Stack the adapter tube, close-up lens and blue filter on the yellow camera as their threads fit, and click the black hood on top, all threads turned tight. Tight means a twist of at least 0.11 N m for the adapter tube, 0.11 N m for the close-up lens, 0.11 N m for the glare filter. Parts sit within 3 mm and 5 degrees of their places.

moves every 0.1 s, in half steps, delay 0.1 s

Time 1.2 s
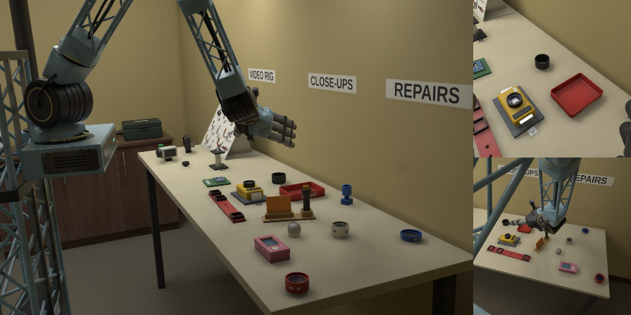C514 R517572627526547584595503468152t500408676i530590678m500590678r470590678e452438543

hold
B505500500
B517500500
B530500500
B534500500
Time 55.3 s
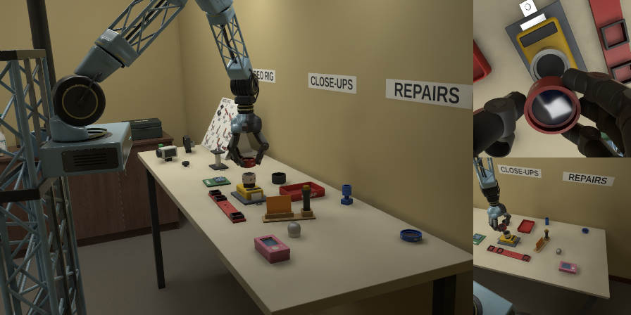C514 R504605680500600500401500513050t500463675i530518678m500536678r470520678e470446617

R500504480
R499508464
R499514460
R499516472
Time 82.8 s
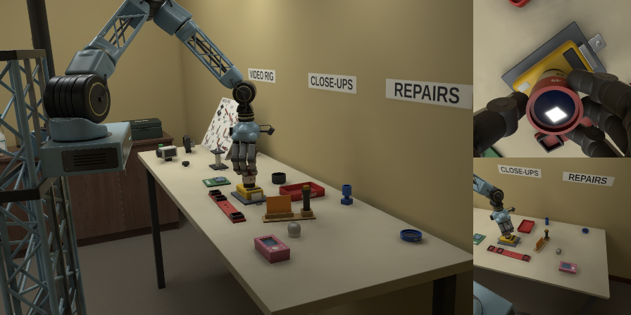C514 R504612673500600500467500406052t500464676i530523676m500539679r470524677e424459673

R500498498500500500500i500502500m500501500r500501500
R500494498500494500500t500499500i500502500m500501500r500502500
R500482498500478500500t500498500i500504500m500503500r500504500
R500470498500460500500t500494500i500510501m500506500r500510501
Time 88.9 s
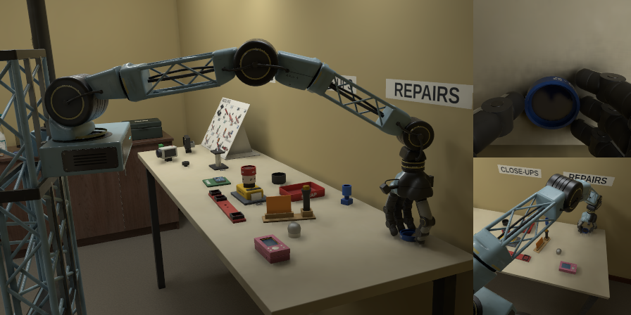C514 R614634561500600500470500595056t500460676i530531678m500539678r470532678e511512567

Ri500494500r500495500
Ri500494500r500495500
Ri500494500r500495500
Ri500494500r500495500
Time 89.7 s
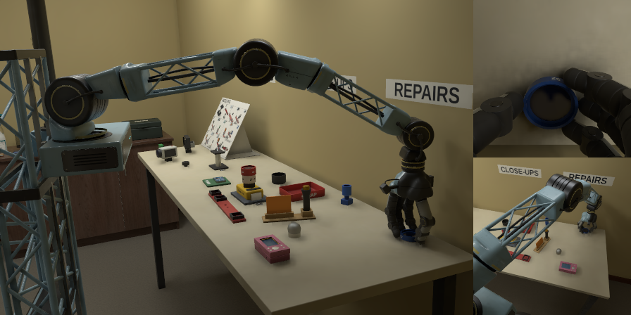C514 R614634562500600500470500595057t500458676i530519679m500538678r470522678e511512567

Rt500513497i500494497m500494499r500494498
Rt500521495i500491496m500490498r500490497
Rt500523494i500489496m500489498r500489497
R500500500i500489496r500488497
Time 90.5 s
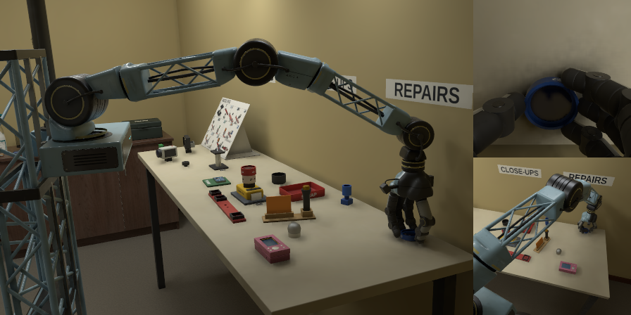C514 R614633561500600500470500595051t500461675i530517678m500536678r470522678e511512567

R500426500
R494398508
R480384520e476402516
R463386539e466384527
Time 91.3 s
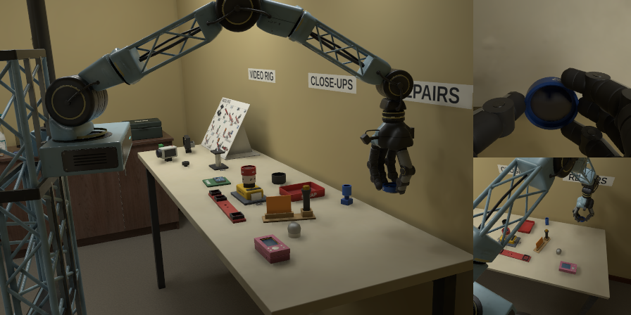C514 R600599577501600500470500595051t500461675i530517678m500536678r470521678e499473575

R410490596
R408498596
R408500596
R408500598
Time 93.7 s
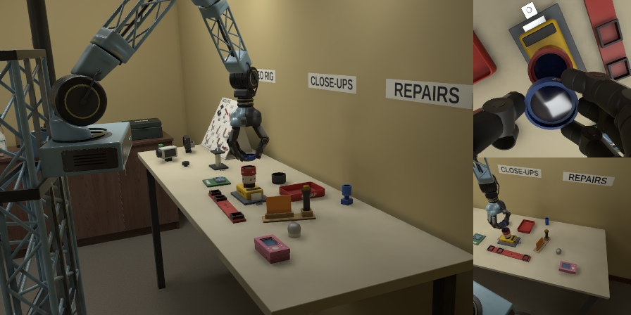C514 R504599680500600500401500514051t500461675i530517678m500536678r470521678e462440621

hold
hold
R500502484
R499506466
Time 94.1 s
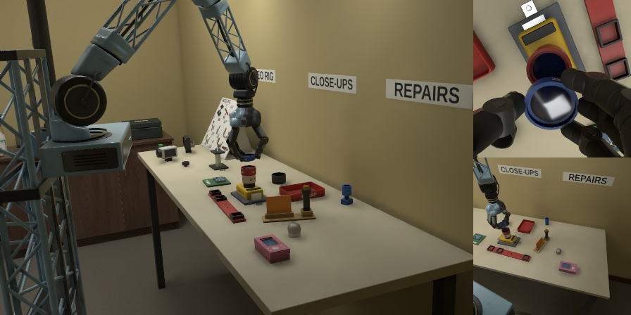C514 R504600679500600500401500514051t500461675i530517678m500536678r470521678e462440620

R499512460
R499516470
R500518486
R500514494
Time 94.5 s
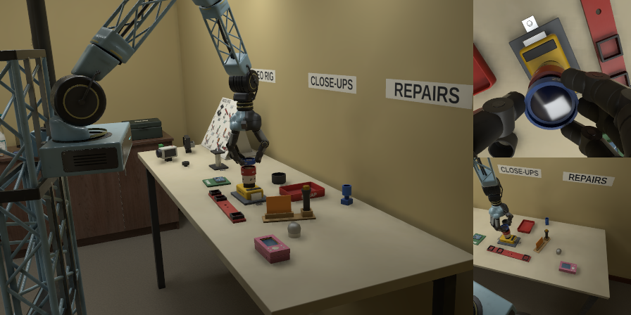C514 R504603673500600500401500514051t500461675i530517678m500536678r470521678e463440618

R500510498
R500508500
R500508500
R500506500
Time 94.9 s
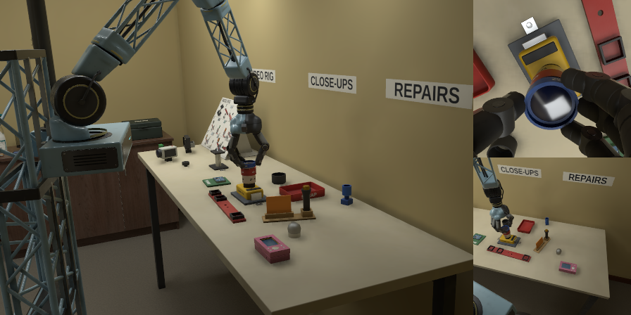C514 R504605673500600500401500514051t500461675i530517678m500536678r470521678e464442618

hold
hold
R500502500500520500500
R498502500500544498500
R498502502498572498500
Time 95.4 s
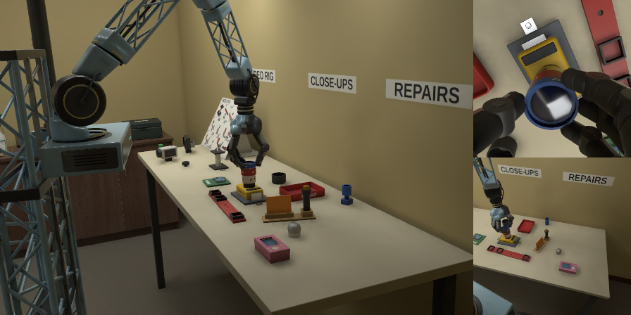C514 R504605672499600500402499518051t500461675i530517678m500536677r470521678e464442619

R498502502498592500500
R500502502500604500500e463494547
R500502500500606498500
R500502502498606498500
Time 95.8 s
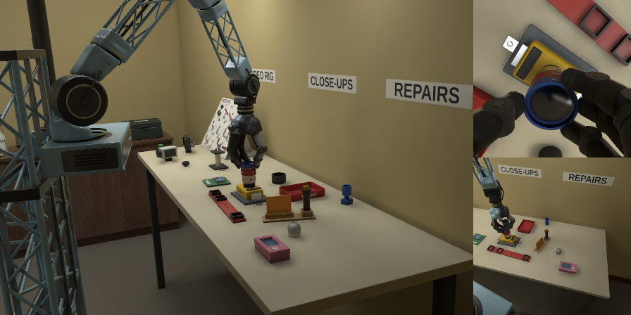C514 R504605673499600501434499575051t500461675i530517678m500536677r470521678e457440628

R500502502498606500500
R500502500498606500500
R500500500498606498500
R500502500498606498500
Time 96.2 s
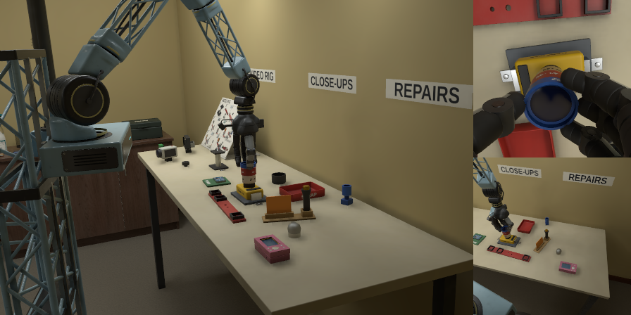C514 R504605673500600500492500600051t500461675i530517678m500536677r470521678e452440634

R500502500498606500500e463506549
R500500500498604500500
R502502500498604500500
R500500500498604500500
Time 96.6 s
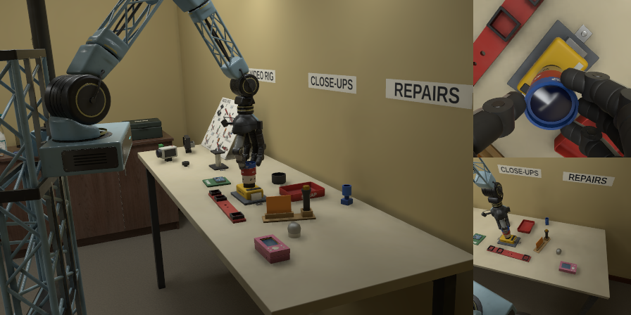C514 R504605673500600500561500579051t500461675i530517678m500536677r470521678e445441642

R500500500498604500500
R500502500498604500500e461516547
R500500500500604500500
R500500498500604500500
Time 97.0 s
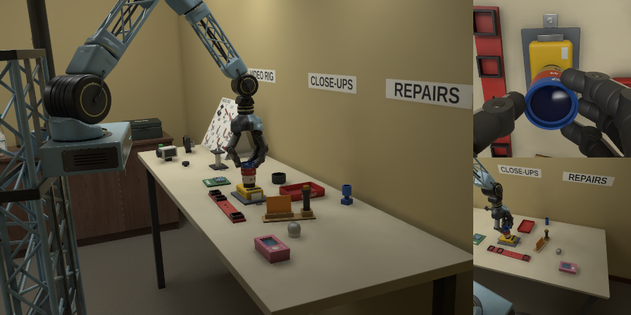C514 R504605673500600500600500509051t500461675i530517678m500536677r470521678e437444652

R500500498498604500500e463522547
R500500498498606502500
R500500498500606502500
R500500498500604500500e465528543
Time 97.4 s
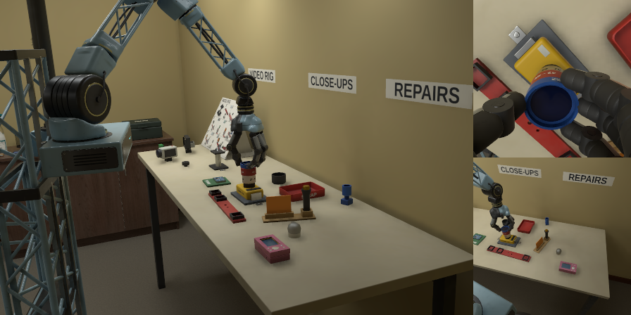C514 R505605673500600500580500440051t500461675i530517678m500536677r470521678e430448661

R500500498500604500500
R500500500500604500500
R500500498500602500500e469530541
R500500498500584500500
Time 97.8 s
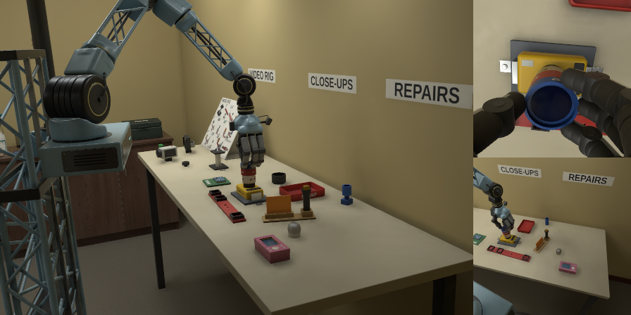C514 R505605673500600500520500402051t500461675i530517678m500536677r470521678e423454669

R500500500500562500500
R500500500500534500500
hold
hold
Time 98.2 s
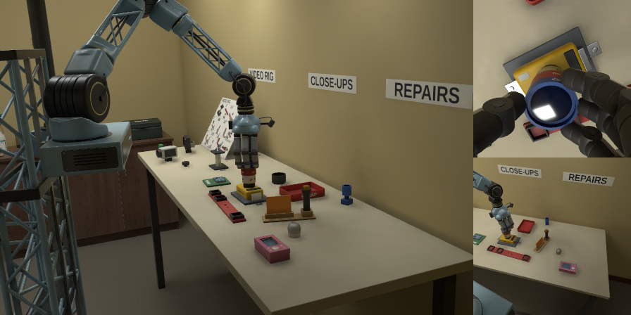C514 R504605672500600500483500401051t500461675i530517678m500536677r470521678e420457672

hold
R500500500502500500500t500511498i500495499m500494499r500494499
R500500500502502500500t500501500i500499500m500500501r500499500
Rt500499500i500501500m500501500r500501500
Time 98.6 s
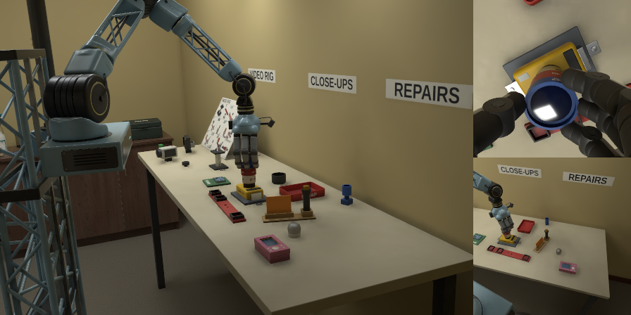C514 R504605673500600500482500402052t500461675i530517678m500536677r470522678e420456672

R500502500500504502500
Rt500499500i500501500m500501500r500501500
R500502500500500500500i500501500m500501500
R500500500502482500500t500495500i500506500m500505500r500505500
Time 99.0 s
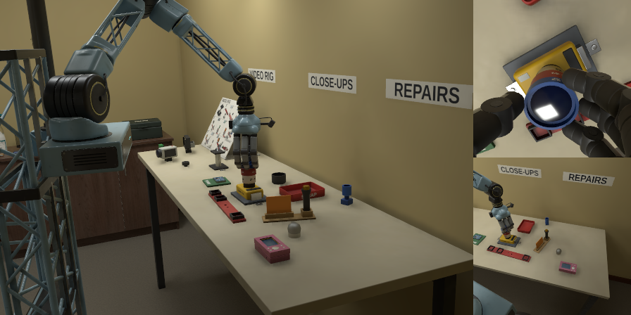C514 R505605673500600500480499402056t500459676i530519678m500538678r470523678e420457673

R500500500502458500500t500490500i500514500m500509500r500514500e512490486
R502500500500430500500t500489500i500521499m500510500r500522499
R500500502500412500500t500493500i500520499m500506500
R500498502500400500500t500498500r500510500
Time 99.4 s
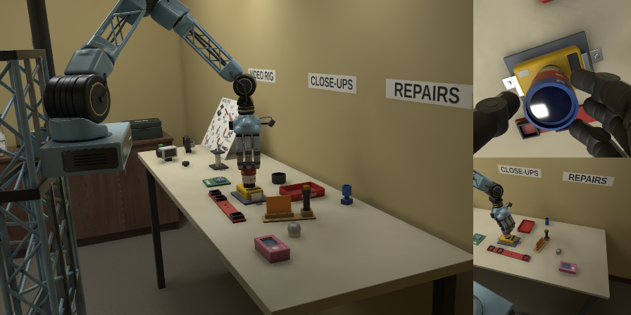C514 R504605673500600500514500401072t500451676i530534678m500546678r470539678e423454668

R500500500502396500500t500501500i500507500m500499500r500502500
R500500500502394500500t500503500i500502500m500498500e535474459
R500498500500396500500t500503500m500497500
R500498500500396500500t500504500m500497500
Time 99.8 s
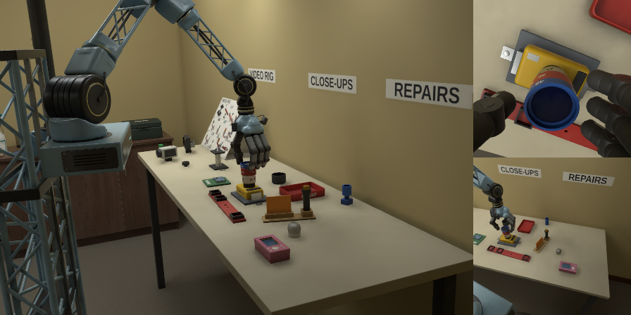C514 R505605673500600500576500435072t500451676i530543678m500546678r470544678e430448660

R500500502500394502500
R500500500500394502500
R500500500500396500500
R498498500502396500500e533484459
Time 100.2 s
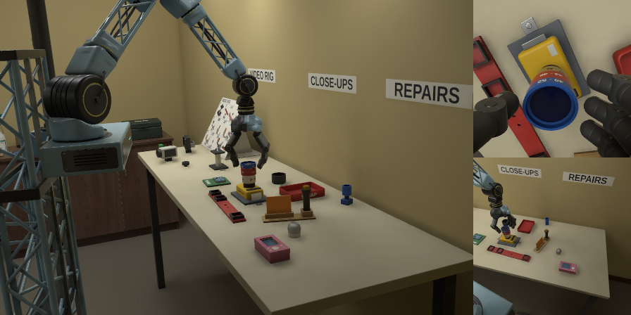C514 R505605673500600500600500494068t500453676i530543678m500544678r470544678e436445654

R498498500502396502500
R498500500500394502500
R500500500500394500500
R500500500502396500500
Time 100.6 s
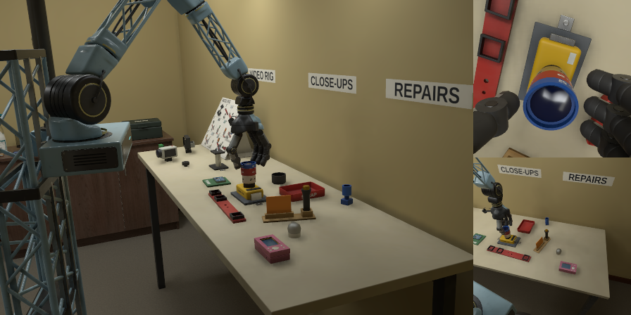C514 R504605673500600500572500570067t500454676i530543678m500544678r470544678e445442644

R498498498502396500500
R500500498500396500500
R500500498500396500500e529498463
R500500498500396502500
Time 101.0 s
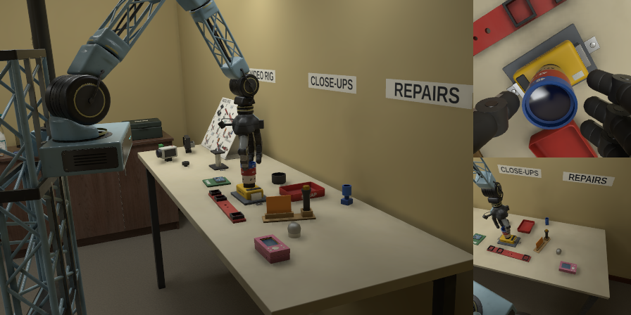C514 R504605673501600500516500599067t500454676i530543678m500544678r470544678e450440637

R500500498500394502500
R500498498500394500500
R500500498502396500500
R500500498502396500500e533502461
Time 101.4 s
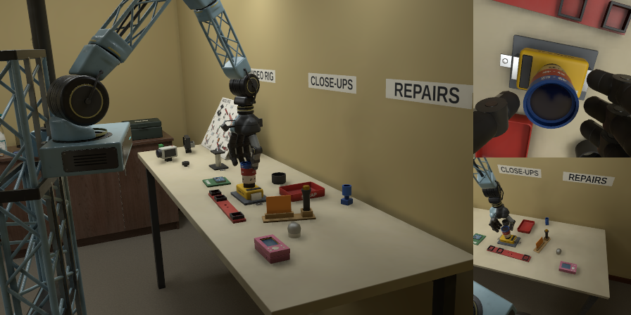C514 R504605673500600500445500584067t500454676i530543678m500544678r470544678e456441629

R502500498500398502500
R500500500500414500500
R500500500500436500500
R500500498500464500500
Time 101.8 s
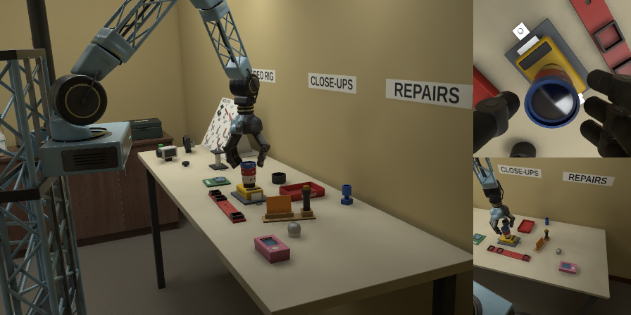C514 R504605673500600500403500524067t500454676i530543678m500544678r470544678e464441621

R500500498500486500500
R500500500
hold
hold
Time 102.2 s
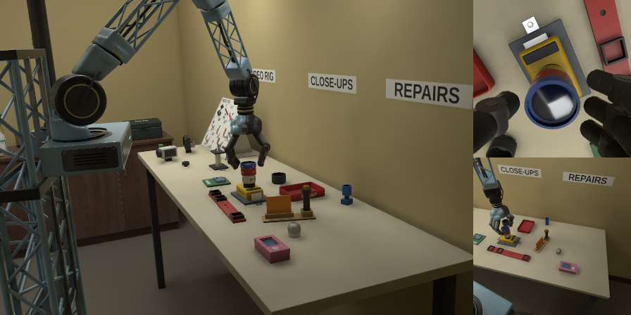C514 R504605673500600500401500513067t500454676i530543678m500544678r470544678e464442620

Rt500503500i500497500m500497500r500497500
R500500500500502500500t500507500i500494500m500494500r500494500
R500500500500504500500t500510500i500490500m500490500r500490500
R500500500500508500500t500512500i500489500m500489500r500489500
R500500498500522500500t500502500i500499500m500499500r500499500
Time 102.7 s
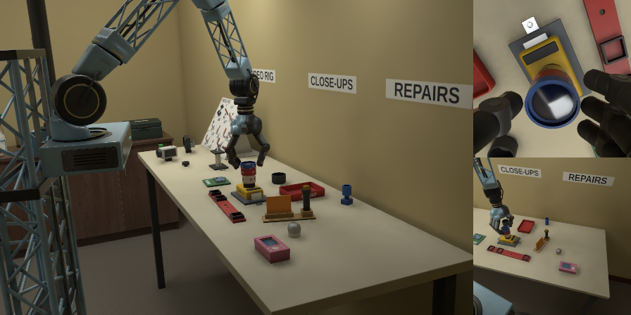C514 R504605673500600500401500515055t500460676i530537678m500538678r470537678e464442620

R500500498500542500500t500504499i500501500m500498500r500501500
R498500500500570500500t500507498i500501500m500495499r500501500
R500500500500592500500t500508498
R500500500500602500500t500510498i500495499m500492498r500495499e465496543
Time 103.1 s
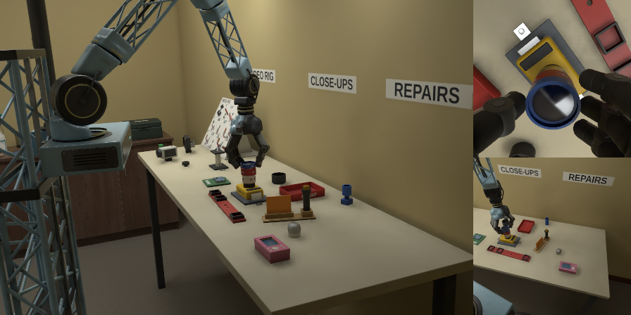C514 R504605673500600500409500541054t500462676i530535678m500539678r470536678e462441623

R498500500500604500500
R498500500500604500500m500491498
R498500500498604500500i500498500m500491499r500498500
R498500502498604500500t500509498r500498500
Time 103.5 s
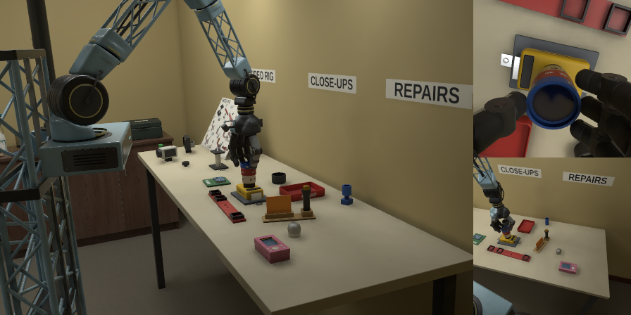C514 R504605672500600500459500591052t500463676i530531677m500538678r470532677e455440630

R498500502498604500500i500498500m500490499
R500500502500604498500i500499500
R500500502500604498500e461506545
R500500502498604500500
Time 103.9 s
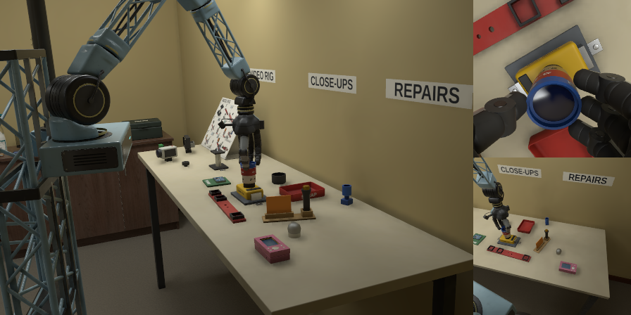C514 R504605672500600500539500592052t500463676i530530677m500538678r470530677e447441640

R500500502498604500500
R500500500498604500500
R500500500500604500500
R500500500500602500500e463514547
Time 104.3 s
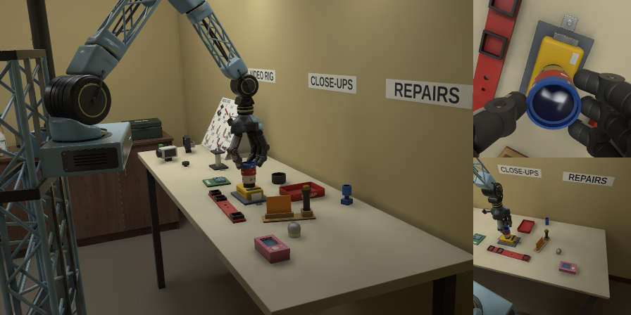C514 R504605673500600500590500543052t500463676i530530677m500538678r470530677e440443648

R502500500498602500500
R500500502498604500500
R502500500498604500500
R500500500500604500500
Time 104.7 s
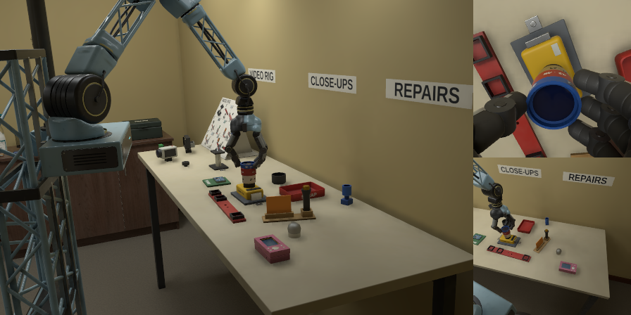C514 R504605673500600500596500472052t500463676i530530677m500538679r470530677e433446658

R502500500500604500500
R502500498500604500500e463528543
R502500498498604500500
R500500500498604500500
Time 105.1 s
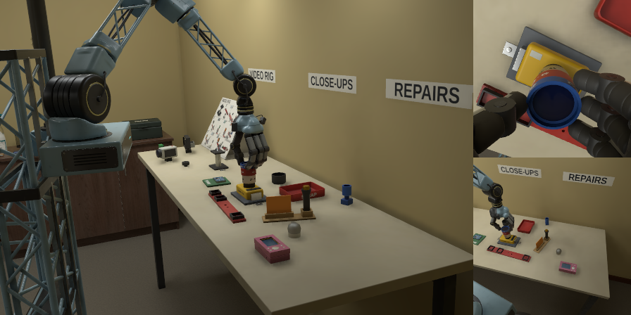C514 R504605673500600500553500415052t500463676i530530677m500538679r470530677e425452666

R502500498500600500500
R502500498500584500500
R500500498500562500500
R500500498500534500500e486512516
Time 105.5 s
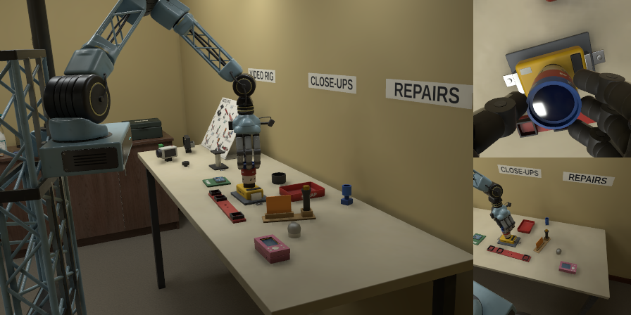C514 R504605673500600500498500400052t500463676i530530677m500538679r470530677e421456671

hold
hold
hold
R500500498500500500500t500507499i500499500m500492499
